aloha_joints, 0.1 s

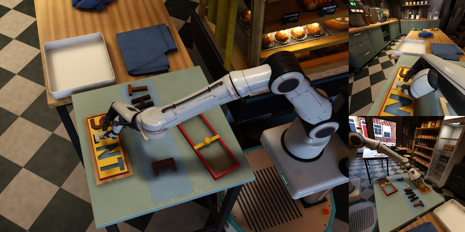R joints 9 32 89 -75 46 128, 802 -241 924, 57 -5 -82, -6 -100 2, 1, tips 22 50 177, 23 81 178, 9 64 89, -15 60 79, -31 60 72. Torso joints 430. Base. Camera 783 479 1995, -19 -54 -82, -95 31 2
[0.159, 0.552, 1.553, -1.306, 0.803, 2.237, 0.01, 0.022, 0.050, 0.177, 0.023, 0.081, 0.178, 0.009, 0.064, 0.089, -0.015, 0.060, 0.079, -0.031, 0.060, 0.072, 0.430, 0.000, 0.000, 0.000]

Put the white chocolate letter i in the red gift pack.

[0.171, 0.584, 1.538, -1.336, 0.779, 2.279, 0.00, 0.022, 0.059, 0.174, 0.024, 0.073, 0.175, 0.009, 0.064, 0.089, -0.015, 0.061, 0.079, -0.030, 0.059, 0.073, 0.430, 0.000, 0.000, 0.000]
